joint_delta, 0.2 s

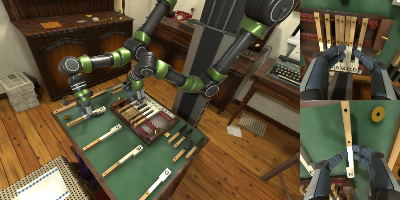R joints 2 34 63 40 -96 94, 671 -168 815, 0 0 -100, -2 -100 0, 6, tips 0 -12 144, 12 12 146, -12 12 146. L joints -32 12 106 29 -95 130, 460 -63 861, 3 8 -100, 0 -100 -8, 19, tips 0 18 145, 12 -18 147, -12 -18 146. Torso joints 582. Base. Camera 869 364 1397, -58 -47 -66, -70 71 11

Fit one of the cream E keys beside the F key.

R471454644504443586494t500526485i500478489m500477488 L587508496538460437502t500502501i500499500m500499500 B500500500
